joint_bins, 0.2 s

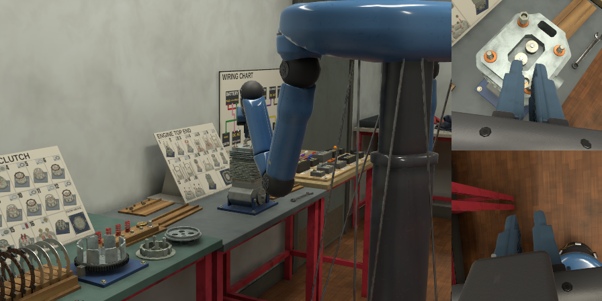R joints 32 -14 143 0 -98 20, 365 -390 923, 44 -26 -86, -74 -65 -18, 17. L joints 3 11 143 20 -111 167, 504 168 1069, 65 -28 -71, -41 -91 -1, 12. Torso joints 642. Base. Camera -1344 1064 1349, 90 -39 -17, -40 -92 0

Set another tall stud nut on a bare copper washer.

128 128 128 128 128 128 47 122 120 127 123 137 127 1 128 128 128 128
